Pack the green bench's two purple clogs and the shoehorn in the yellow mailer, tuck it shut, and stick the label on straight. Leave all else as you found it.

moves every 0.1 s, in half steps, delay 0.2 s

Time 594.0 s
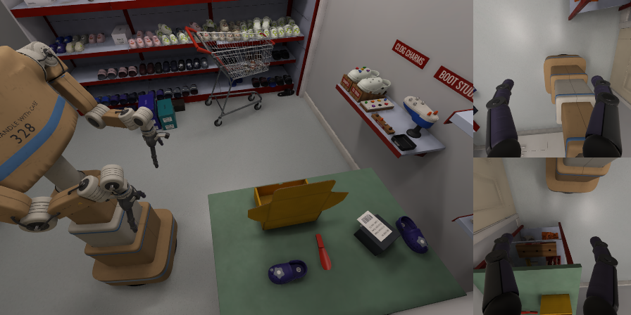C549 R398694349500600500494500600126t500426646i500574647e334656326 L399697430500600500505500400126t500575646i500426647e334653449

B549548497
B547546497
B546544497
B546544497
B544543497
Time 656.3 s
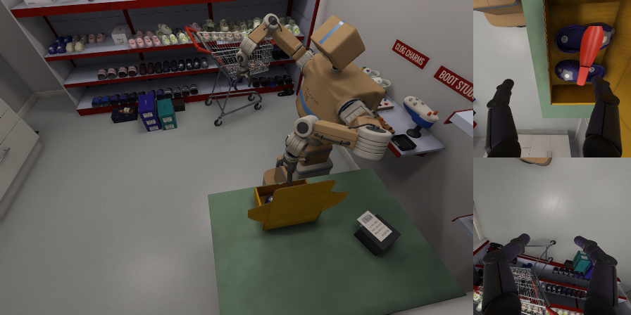C549 R506693571501598518409508460075t500454646i500545646e545608591 L547698388490599501517503402126t500575646i500426647e602618365

B510485535
B512483542
L501496503 B514481548
B516478554
B518476561
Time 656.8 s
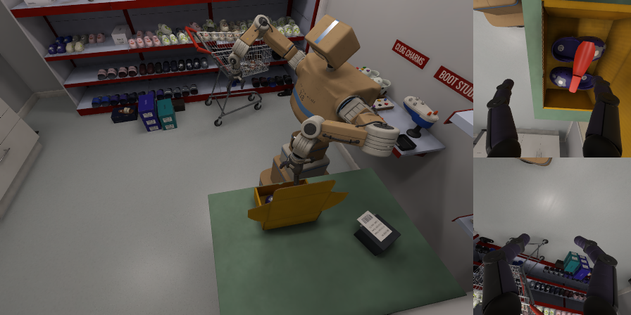C549 R492693563499598518414508450075t500454646i500545646e529608587 L553698385490599500528503404126t500575646i500426647e610618368

B519475564
B521472570
B523470573
B524469579
B525469581
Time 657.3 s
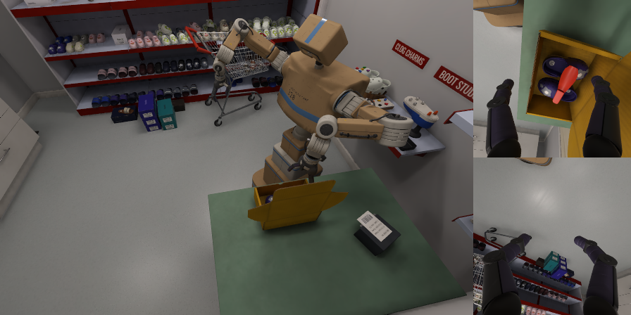C549 R468693542495598517427508433075t500454646i500545646e499608574 L567698383490599498549503413126t500575646i500426647e626618379

B525468582
B527466586
B527466588
B527465588
B526466587
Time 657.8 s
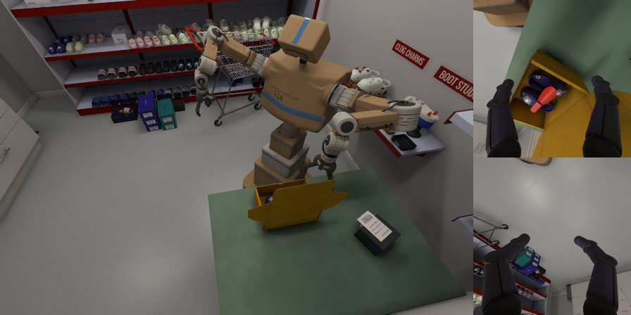C549 R444693508490598515450508414075t500454646i500545646e464608547 L585698384491599495572503431126t500575646i500426647e643618398

B527466587
B526467585
B526467583
B525469580
B523470577
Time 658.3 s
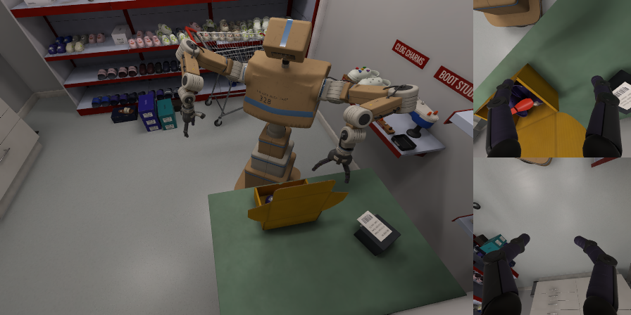C549 R430693464486598511480508402075t500454646i500545646e437608507 L603698392493599493590503457126t500575646i500426647e654618423

B522471574
B521472571
B520474565
B518476561
B516478554
